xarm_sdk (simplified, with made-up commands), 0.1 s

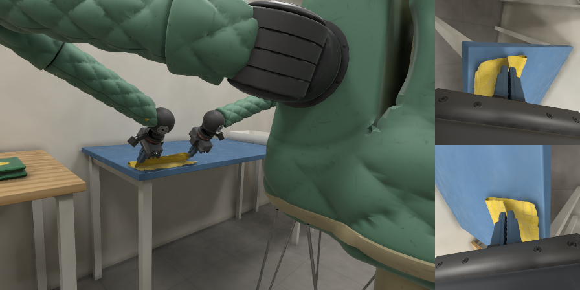R 698 -93 842, 67 -1 -74, -74 1 -67, 2. L 703 142 844, 68 -1 -73, 73 -1 68, 2. Base. Camera -145 581 1040, 70 -70 -14, -70 -71 4
right.set_servo_cartesian([697.8, -93.0, 842.0, -137.6, -0.2, -90.7])
right.set_gripper_position(14)
left.set_servo_cartesian([702.9, 142.4, 844.2, 137.1, -0.1, 89.4])
left.set_gripper_position(17)
base.move(0.0, 0.0, 0.0)

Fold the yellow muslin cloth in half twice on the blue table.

right.set_servo_cartesian([693.4, -93.4, 836.9, -137.3, -0.3, -90.8])
right.set_gripper_position(12)
left.set_servo_cartesian([697.9, 142.8, 839.5, 137.1, 0.0, 89.4])
left.set_gripper_position(42)
base.move(0.1, 0.0, 0.0)
